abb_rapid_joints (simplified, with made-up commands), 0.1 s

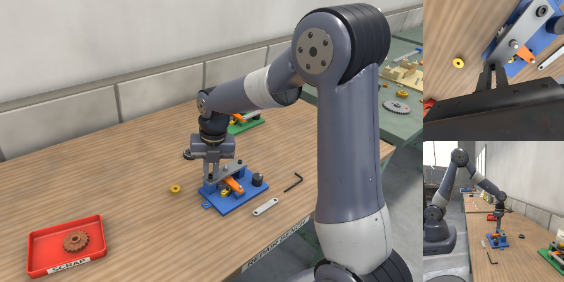R joints 3 31 93 0 56 -149, 485 -21 79, 0 0 -100, -55 -83 1, 12. Torso joints 484. Base. Camera 14 365 641, 63 -51 -59, -60 -80 5
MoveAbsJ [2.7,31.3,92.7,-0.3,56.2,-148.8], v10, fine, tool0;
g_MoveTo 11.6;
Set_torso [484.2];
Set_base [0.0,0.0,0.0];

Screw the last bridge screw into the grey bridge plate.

MoveAbsJ [2.7,31.4,92.4,-0.1,56.5,-120.9], v20, fine, tool0;
g_MoveTo 0.0;
Set_base [0.0,-0.1,0.0];
